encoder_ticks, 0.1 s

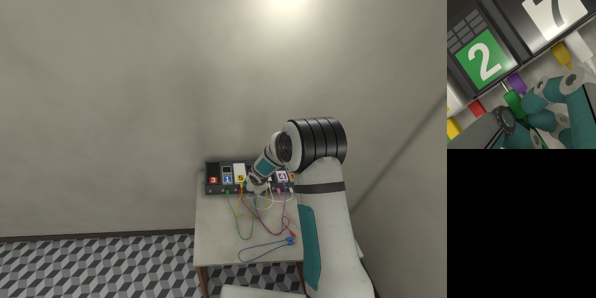R joints -14 44 108 -44 10 -133, 639 110 89, 37 -3 -93, -92 -16 -36, 21, tips 0 28 100, 12 -4 132, 9 11 132, -9 11 132, -13 -3 132. Torso joints 790. Base. Camera 25 197 922, 72 8 -69, 11 -99 0
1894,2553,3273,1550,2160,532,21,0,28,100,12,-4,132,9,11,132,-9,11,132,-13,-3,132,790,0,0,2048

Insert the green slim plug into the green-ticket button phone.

1895,2557,3262,1575,2165,505,7,0,28,100,6,-2,127,6,8,129,-6,8,129,-6,-2,128,791,0,0,2048
